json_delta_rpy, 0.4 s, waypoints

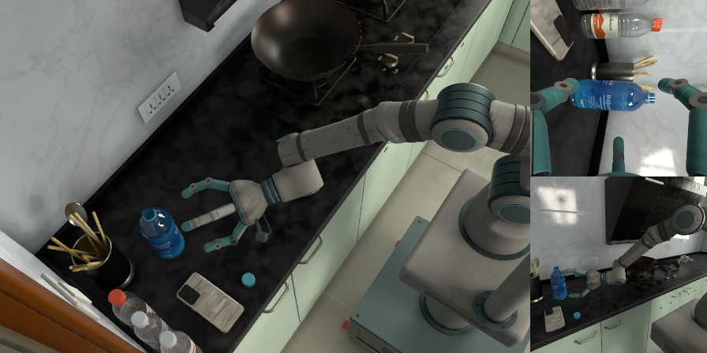R 606 401 933, 57 81 -14, 48 -19 86, 145, tips 0 -82 179, 71 41 179, -72 41 179. Camera 59 656 2047, 37 -35 -86, -80 -60 -10

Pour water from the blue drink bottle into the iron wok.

{"arm": {"position": {"x": 30.5, "y": 44.2, "z": -22.3}, "rotation": {"roll": 0.0, "pitch": 0.0, "yaw": -0.1}, "thumb": {"thumb_x": 0.0, "thumb_y": 0.0, "thumb_z": 0.4}, "index": {"index_x": 0.3, "index_y": 0.2, "index_z": 0.0}, "middle": {"middle_x": -0.3, "middle_y": 0.1, "middle_z": 0.0}}}
